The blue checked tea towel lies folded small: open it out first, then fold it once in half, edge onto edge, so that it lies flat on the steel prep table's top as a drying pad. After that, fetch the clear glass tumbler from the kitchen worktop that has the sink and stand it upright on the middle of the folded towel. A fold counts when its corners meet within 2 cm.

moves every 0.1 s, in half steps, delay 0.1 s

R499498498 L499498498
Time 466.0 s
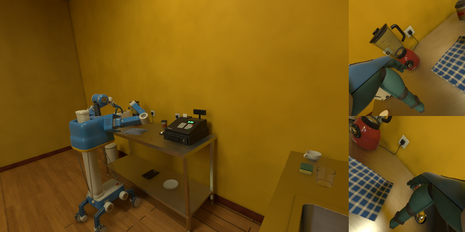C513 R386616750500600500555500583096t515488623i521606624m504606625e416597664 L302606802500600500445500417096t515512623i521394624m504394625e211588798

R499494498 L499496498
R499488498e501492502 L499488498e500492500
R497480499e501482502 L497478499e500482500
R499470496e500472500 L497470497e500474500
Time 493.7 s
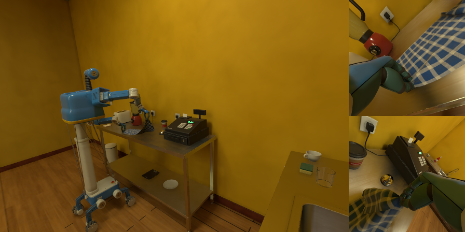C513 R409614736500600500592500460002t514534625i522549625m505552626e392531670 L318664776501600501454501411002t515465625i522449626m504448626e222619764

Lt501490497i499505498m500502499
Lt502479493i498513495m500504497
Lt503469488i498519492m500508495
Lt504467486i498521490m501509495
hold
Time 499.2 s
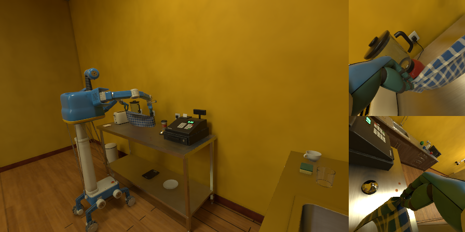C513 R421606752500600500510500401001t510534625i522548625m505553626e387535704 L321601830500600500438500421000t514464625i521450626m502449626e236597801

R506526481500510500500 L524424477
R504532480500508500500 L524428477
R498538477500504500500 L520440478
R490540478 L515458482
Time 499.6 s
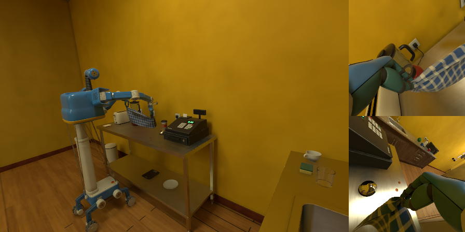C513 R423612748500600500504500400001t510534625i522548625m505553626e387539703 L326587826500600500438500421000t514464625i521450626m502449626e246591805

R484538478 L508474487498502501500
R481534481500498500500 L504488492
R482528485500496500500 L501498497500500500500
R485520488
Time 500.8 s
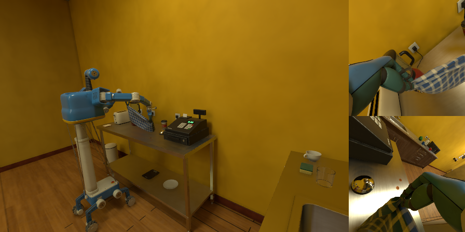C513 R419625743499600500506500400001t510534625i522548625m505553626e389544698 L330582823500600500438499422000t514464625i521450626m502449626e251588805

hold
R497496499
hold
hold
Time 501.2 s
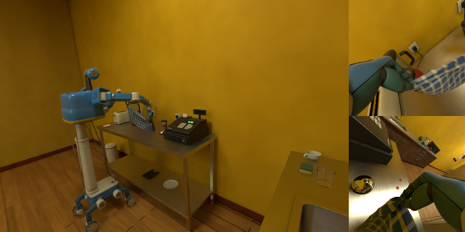C513 R419624743499600500506500400001t510534625i522548625m505553626e389544698 L330582823500600500438499422000t514464625i521450626m502449626e251588805

hold
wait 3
R492502496500498500500 L494506500
R487508492500496500500 L490518501
R477518489499494498500 L482534504
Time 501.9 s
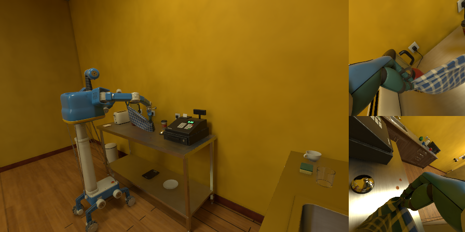C513 R418625743499600500506500400001t510534625i522548625m505553626e389544698 L329583823500600500438499422000t514464625i521450626m502449626e251588805

R469526485501490497500e503502490 L477548506
R462536481502488499500 L471566508
R454542478500486500500 L467578507
R449546475500484500500 L464584506502500499500
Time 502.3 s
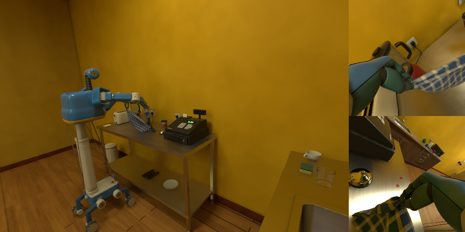C513 R411633739500600500514500401001t510534625i522548625m505553626e389545695 L325596825500600500438499422000t514464625i521450626m502449626e243594802

R449544475500484500500 L462586507
R452542477500484500500 L461584503
R452540478500482500500e498556469 L458582495
R457536479500484500500e495572461 L456580488
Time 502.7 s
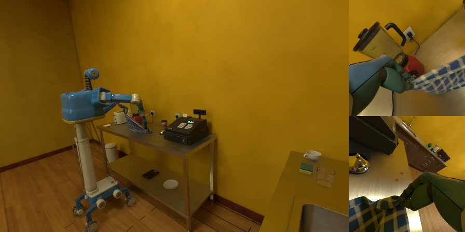C513 R401643735500600500527500404001t510534625i522548625m505553626e390548691 L317615826500600500438500422000t514464625i521450626m502449626e229603795

R462532477500488500500e492562465 L451576481
R468526481502490499500e492544477 L448572473
R471526483500490500500t508533486e492538482 L446570468
R475524483500490500500e493530486 L447568463
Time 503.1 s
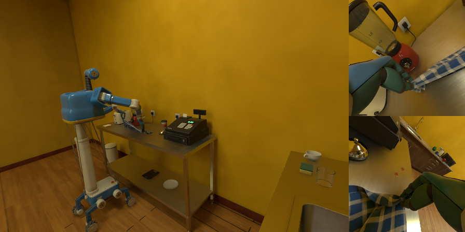C513 R394649731500600500535500406001t511534625i522548625m505553626e389561683 L308630822500600500438500422000t514464625i521450626m502449626e215608786

R476522485500490500500e494524487 L446566461
R480520484500492500500e494520487 L449562463
R480520484500492500500e494520487 L453560461
R483518482500494500500e496516489 L458554459
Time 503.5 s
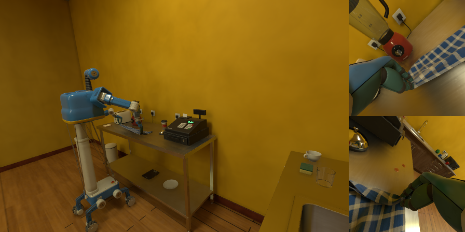C513 R389655727500600500542500409002t511534625i522548625m505553626e387567680 L296647814500600500438500422000t514464625i521450626m502449626e201610775

R483516482500494500500e496514489 L461550461
R485514482500494500500e495514485 L464542462
R483512482502494499500e494516483 L466534463
R485508482e495514485 L472524469
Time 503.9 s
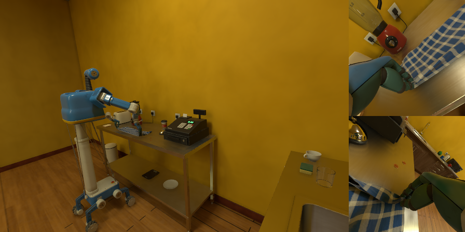C513 R385659724500600500546500411002t511534625i522548625m505553626e386570677 L287657805500600500438500422000t514464625i521450626m502449626e191610766

R486506484500496500500e495512487 L478516474
R490504489e497510491 L486508484
R494502494e498506494 L490504491
Re499504496 L494500496
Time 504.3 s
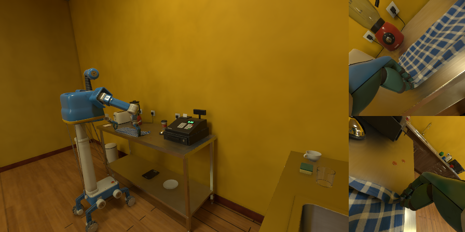C513 R383661721500600500548500413002t511534625i522548625m505553626e385573674 L283661801500600500438500422000t514464625i521450626m502449626e187610760

R497498499
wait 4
R499498498
R499500498
hold
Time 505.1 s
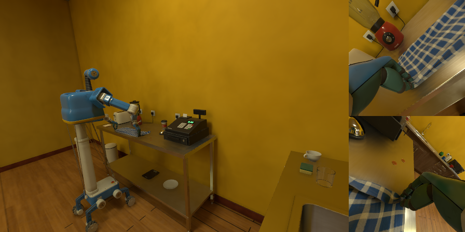C513 R383661721500600500548500412002t511534625i522548625m505553626e385573673 L283661800500600500438500422000t514464625i521450626m502449626e186610760

hold
R499498498
hold
Rt507529488i498486493m500490495 Lt504471488i498517492m502507496
R499498498t505514495i499501499m500501498 Lt502487494i499503497m502497498
Rt504495499i500515501m500511499 Lt501506499i500487501m501486500
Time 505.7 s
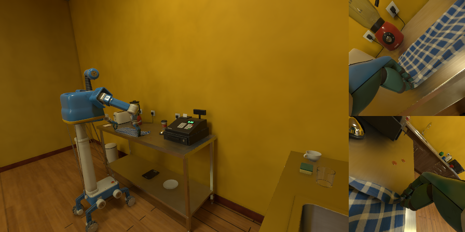C513 R383661721500600500548500412002t510534625i520549625m504553626e385573673 L283661800500600500438500422000t514464625i521449626m502449626e186610760

R501498497499498498500t505488500i501519501m500516500 L497496499t501514500i500481500m501486500
R501498497t504485501i500518500m500515500 Lt501517500i500482500m501485500
R503498497500498500500t502490500m500508500 L498494501t500511500
R510498492500494500500t500497500i500504500 L500488500t500503500i500496500
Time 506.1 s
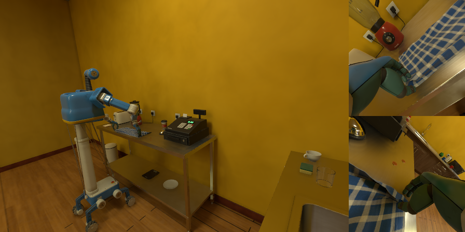C513 R383662720500600500549500413030t515524625i521568626m504570625e385573673 L283661800500600500438500422029t515476624i521431626m504433625e186610760

R518498485500490500500 L500482500
R529498479500488500500 L500474500
R539498472500484500500t500501500 L500466500i500501500e499494515
R543496472500478500500 L503464501
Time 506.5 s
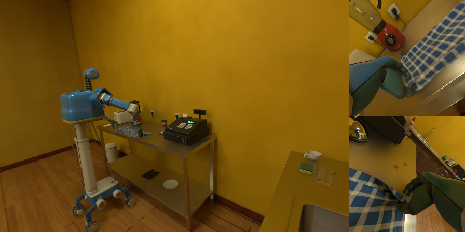C513 R389662717500600500556500417033t515522624i521570626m504571625e386571670 L283657801500600500438500422033t515477624i521429626m504429625e186609761

R541492477500476500500 L504466505
R533486486502472499500 L506472506
R524478496502468499500 L510480509
R516472503500466500500 L511484513
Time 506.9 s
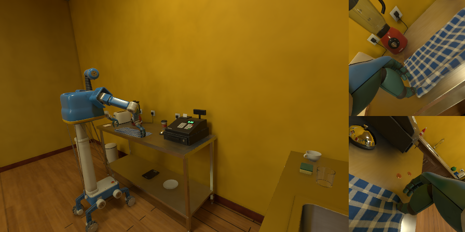C513 R397660713500600500571500430032t515523624i521570626m504571625e388566664 L285651802500600500438500422032t515477624i521430626m504429625e187609764

R511468509499466498500e509466490 L512488517
R508468512499464498500 L512490517499498498500
R509466514500464500500 L512490517
R508468512500464500500 L512490515500500500500
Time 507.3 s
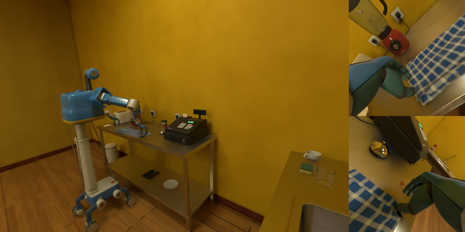C513 R400654715501600500587499451032t515523624i521570626m504571625e389559661 L288649806500600500439500421032t515477624i521430626m504429625e190609767

R506472513500462500500 L512490515
R505478515500462500500 L511494513
R505484520500464500500 L511496513
R502492523500464500500 L511500513
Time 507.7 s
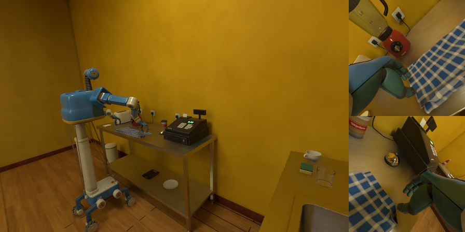C513 R402649718501600500597499477032t515523624i521570626m504571625e390553658 L291647809500600500438500421032t515477624i521430626m504429625e194610770

R500496523502464499500e502486499 L509502514
R500498523502464499500 L508502512
R500498523500462500500 L508502512
R498498524500464500500 L508502512
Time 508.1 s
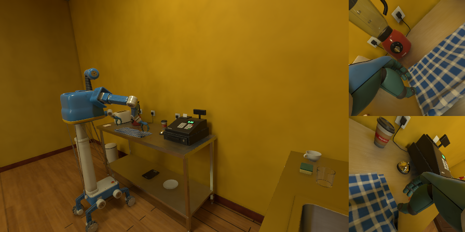C513 R402649724501600500600499505032t515523624i521570626m504571625e390551657 L293648812500600500438500421032t515477624i521430626m504429625e197610772

R498498524500464500500 L510500511
R500498523500464500500 L510500511
R500498523501464502500 L508502512
R500498523502464499500 L508502512
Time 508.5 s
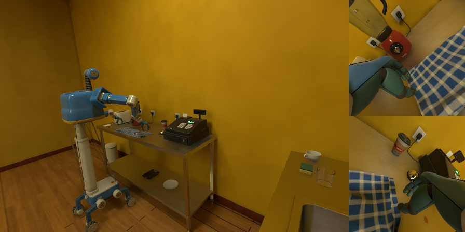C513 R403649729500600500595500532032t515523624i521570626m504571625e390549656 L296649815500600500438500421032t515477624i521430626m504429625e199611774

R500498523502462499500 L508502512
R500498523500462500500e503488508 L508502512
R500498525500464500500 L508502512
R498498526500466500500 L508502512
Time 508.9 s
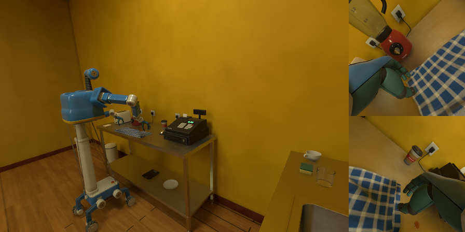C513 R403649734500600500584500554032t515523624i521570626m504571625e391547656 L298650817500600500438500421032t515477624i521430626m504429625e202611776

R497498522500468500500 L508502510
R499498515500474500500 L505500507
R499498509503484501500 L503498503
R498496505503492501500 L501498502
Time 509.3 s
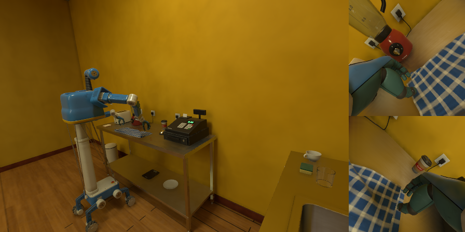C513 R403650739500600500568500574032t515523624i521570626m504571625e391546658 L300651820500600500438500421032t515477624i521430626m504429625e204611777

R498496501500496500500
hold
hold
hold
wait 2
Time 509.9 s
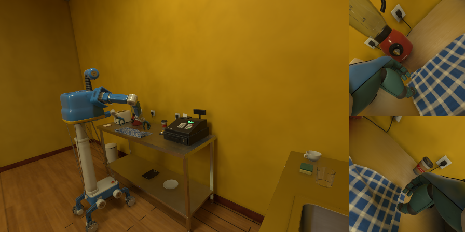C513 R403649740500600500566500575032t515523624i521570626m504571625e391546658 L300651820500600500438500421032t515477624i521430626m504429625e205611777

R496496499
hold
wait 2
R501502510500496500500 L494502506
R506510523500488500500 L490510514500498500500
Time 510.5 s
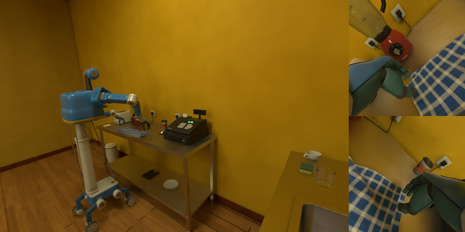C513 R403649740500600501566500575032t515523624i521570626m504571625e391546658 L300651820500600500438500421032t515477624i521430626m504429625e205611777

R509520539499480498500 L487522524500494500500
R513528550499474498500 L483530531500492500500
R511534543500478500500 L486536526
R505536528500486500500 L491538516500496500500
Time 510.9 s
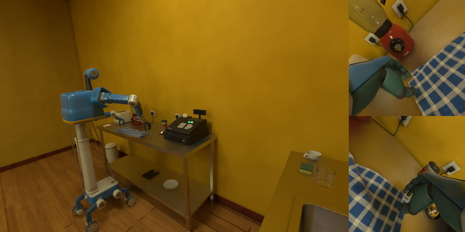C513 R405653746500600500557500582032t515523624i521570626m504571625e392549666 L298654824500600500441500420032t515477624i521430626m504429625e204611777

R501532510e497524528 L494532506
R497522499 L496522499
R497510497 L497512497
R497504497 L499506496
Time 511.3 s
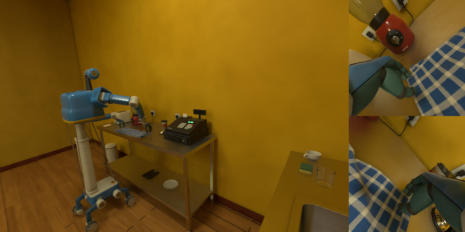C513 R407661751500600500549500587032t515523624i521570626m504571625e391554671 L297663827500600500443500418032t515477624i521430626m504429625e205611776

hold
R500498500
L498500501
hold
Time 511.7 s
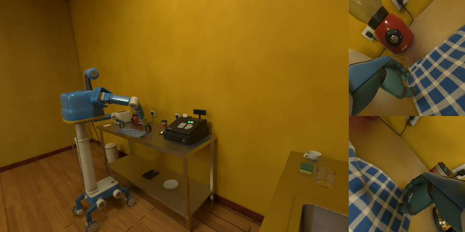C513 R407662751500600500550500587032t515523624i521570626m504571625e391555671 L297664827500600500443500418032t515477624i521430626m504429625e205612775

hold
R498500501 Li501499500
R498502501
R497502499
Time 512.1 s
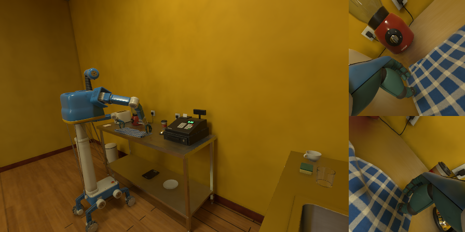C513 R407663751500600500550500587032t515523624i521570626m504571625e391555671 L297664827500600500443500418032t515477624i521430625m504429625e205612775

R497502499
R497504499 Li500499500
R497504499
R497504499
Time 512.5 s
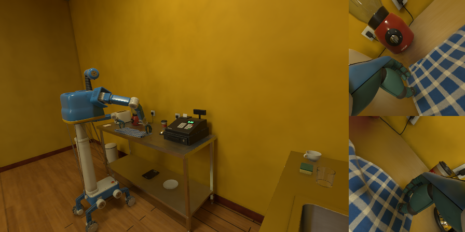C513 R407664751500600500550500587032t515523624i521570626m504571625e391556672 L297664827500600500443500418032t515477624i522430625m504429625e205612775

R497498499 L498498501i500499500
hold
R500498500 L500498500
Li499499500
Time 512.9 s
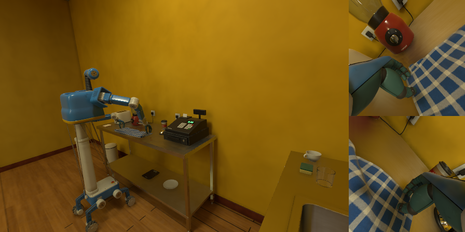C513 R407664751500600500550500587032t515523624i521570626m504571625e391556672 L297664827500600500443500418033t515477624i522430625m504429625e205612776

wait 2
R497498499t500505500i500494500m500495500 Lt500495500i500504500m500504500
hold
Ri500493500 Lt500495500m500504500
Rt500504500i500493500m500495500 Lt500495500i500504500m500504500
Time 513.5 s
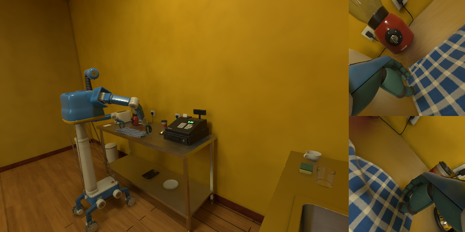C513 R407664751500600500550500587025t515526624i521566626m504567625e391556672 L297664827500600500443500418027t515474624i521432625m504432625e205612776

Rt500504500i500493499 Lt500496500i500504500m500504500
Rt500504500i500493499m500495500 Lt500496500i500504500m500504500
Rt500504500i500494500m500495500 Lt500495500i500504500m500504500
Rt500505500i500495500m500495500 Li500504500m500504500
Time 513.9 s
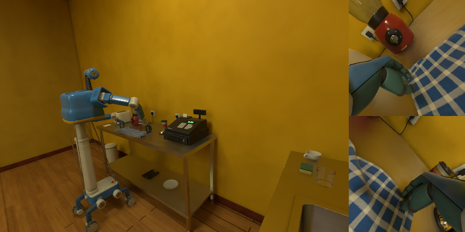C513 R407664751500600500550500587015t515530624i521559625m504562625e391556672 L297664827500600500443500418018t515469625i521436625m504437625e205612776

Rt500505500i500494500m500495500 Lt500495500i500504500m500504500
Rt500505500i500493499m500495500 Lt500495500i500505500m500504500
Rt500505500i500494499m500495500 Lt500495500i500505500m500504500
Rt500506500i500494499m500495500 Lt500495500i500505500m500504500
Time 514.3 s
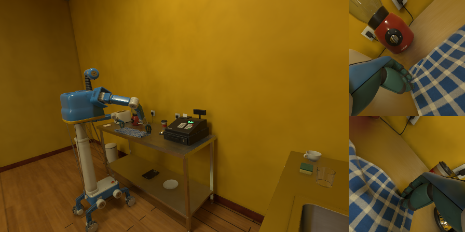C513 R407664751500600500550500587004t516535625i521553626m504556625e391556672 L297664827500600500443500418008t516464625i521440625m504441625e205612776

Rt500506500m500495500 L498500501t500495500i500505500m500504500
Rm500495500 Lt499494500i500505500m500504500
Rt500502499m500494500 Lt499494499i500506499m500505500
Rt500515495i499491497m500496498 Lt500498499i500507499m500505500
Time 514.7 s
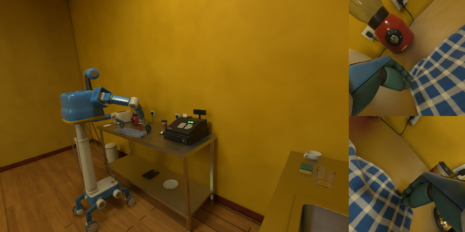C513 R406663751500600500550500587000t516537626i522551626m504551626e391556672 L297664827500600500443500418000t515460625i521445626m504445625e205612776

Rt502526490i498484493m500494495 Li500503499m500506500
Rt503535485i497479490m501492494 Lt500496499i500504499m500504499
Lt501484495i499510496m500504497
Lt503472490i498516493m501507495
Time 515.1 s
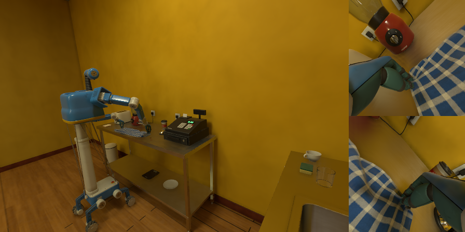C513 R406664751500600500550500587000t514538625i519551626m504549625e391556672 L297664827500600500443500418000t515462626i521447626m504449626e205612776

Lt504465484i498521490m501510494
Rt503532485
hold
hold
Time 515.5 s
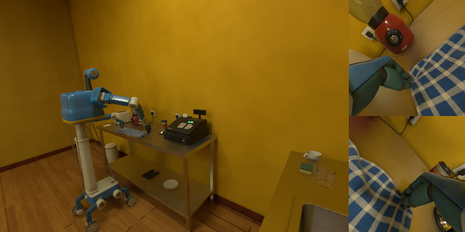C513 R407663751500600500550500587000t516539625i521551626m506550625e391556672 L297664827500600500443500418000t513461626i519447626m505450625e205612776

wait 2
R497494497 L499494496
R494486494 L498488494
R492474488 L499476492
R489462481 L498464488
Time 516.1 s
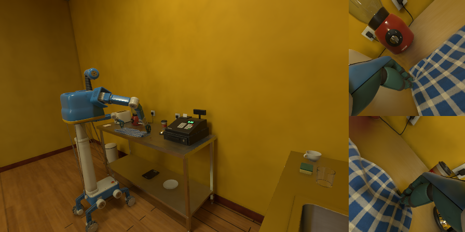C513 R406663750500600500550500587000t516539625i521551626m506550625e391555671 L297663826500600500443500418000t514460625i520447626m504450625e205612775

R487452475500502500500 L499452484
R484446472 L498446482
R485452474500502500500 L499450484
R488460477500502500500 L498460488
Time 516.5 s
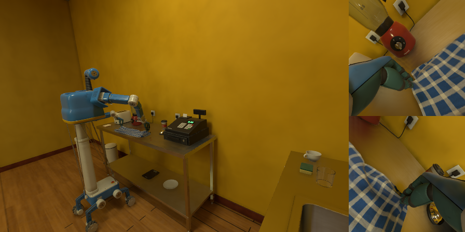C513 R404653746500600500550500586000t516539625i521551626m506550625e392548664 L297654823500600500443500418000t514460625i520447626m504450625e204611776

R491470486 L499470492
R493482492 L501482496
R496490495 L499490498
hold
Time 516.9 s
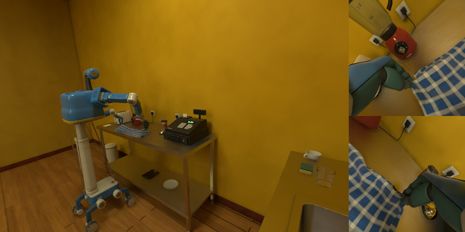C513 R402647742500600500551500586000t516539625i521551626m506550625e391543659 L297647821500600500443500418000t514460625i520447626m504450625e204611776

hold
hold
R496498499500502500500
hold
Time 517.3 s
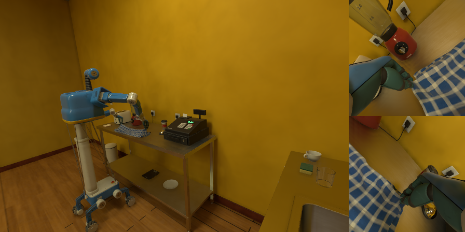C513 R402647742500600500551500586000t516539625i521551626m506550625e391543659 L297647821500600500443500418000t514460625i520447626m504450625e204611776

R497498499500500500500
hold
R502492499 L499494498
R506482500 L503484497501500497500
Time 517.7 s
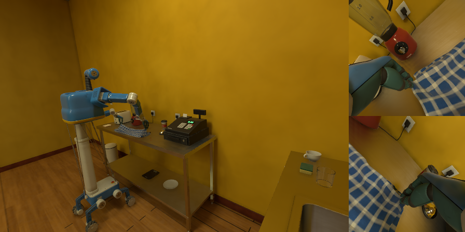C513 R402647742500600500551500586000t516539625i521551626m506550625e391543659 L297647821500600500443500418000t514460625i520447626m504450625e204611776

R513466502502500499500 L509468497
R524448502504502499500e501460496 L515448495504500499500e511502507
R537430502503502497500 L521430493504498499500e527496524
R546412503505502496500 L526414491503496497500
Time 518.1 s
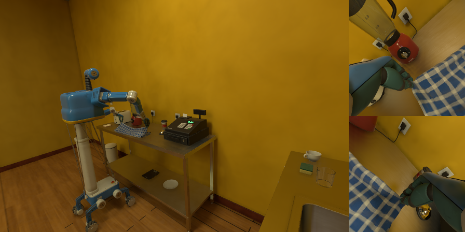C513 R406639742501600501552498585000t516539625i521551626m506550625e391538658 L300639821501600502443502418000t514460625i520447626m504450625e206611777

R552402503 L531404491505498496500
R554398504506502498500 L533398491505498496500
R553398505505502496500 L531400491505496496500
R551400506505502496500e487438498 L531400491505496496500
